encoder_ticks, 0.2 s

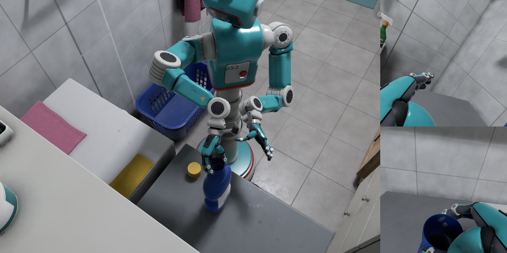R joints -49 144 56 94 62 -67 146, 488 -159 268, 64 29 -71, 42 -91 0, 34, tips 11 11 82, 16 54 83, 5 56 83, -6 29 37, -14 28 33. L joints 38 4 -48 109 -34 -64 137, 430 -45 215, 72 -69 -3, -69 -72 0, 63, tips 10 24 69, 14 -89 70, 3 -88 71, -8 -88 68, -20 -82 55. Torso joints 379. Camera 843 -252 1085, -52 4 -85, 16 98 -6
1495,3691,2691,3115,2752,1289,3708,34,11,11,82,16,54,83,5,56,83,-6,29,37,-14,28,33,2480,2089,1507,3287,1663,1323,3609,63,10,24,69,14,-89,70,3,-88,71,-8,-88,68,-20,-82,55,379

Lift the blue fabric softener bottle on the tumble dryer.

1475,3710,2703,3123,2736,1273,3737,19,15,49,62,14,34,78,4,35,76,-6,28,36,-14,28,33,2481,2087,1504,3281,1669,1331,3609,63,10,24,69,14,-89,69,3,-88,71,-8,-88,68,-21,-83,55,380
